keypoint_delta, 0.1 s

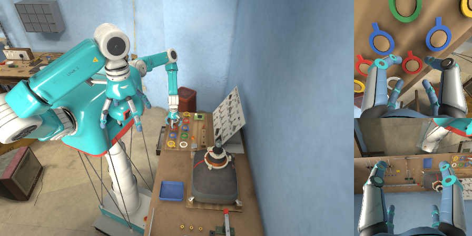R -150 388 492, 0 100 0, 80 -1 60, 126, tips 0 -73 123, 72 0 123, 0 72 123, -72 0 123. L -34 1029 1188, -1 100 1, -17 0 -98, 64, tips 0 39 123, 38 0 123, 0 -38 123, -38 0 123. Base. Camera 1806, -1 63 77, 100 1 0

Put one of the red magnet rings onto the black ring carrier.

R500500500 L500501500t500500500i500500500m500500500r500500500
